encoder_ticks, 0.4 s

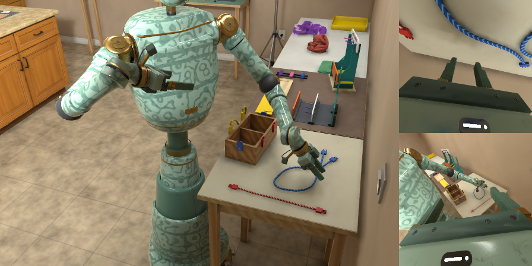R joints 63 54 -31 99 -78 100 -77, 411 -193 568, -7 93 -37, 100 8 0, 110. L joints 34 28 -51 65 21 -71 101, 562 354 64, 53 41 -75, -61 79 0, 42. Torso joints 528. Base. Camera 1385 -705 1068, -73 43 -53, 53 85 -3
2765,2663,1698,3171,1158,3187,1173,110,2440,2366,1469,2782,2284,1241,3198,42,528,0,0,2048

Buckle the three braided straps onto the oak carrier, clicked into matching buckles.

2765,2663,1699,3175,1158,3185,1177,110,2438,2368,1470,2785,2284,1241,3198,42,528,37,-31,1984
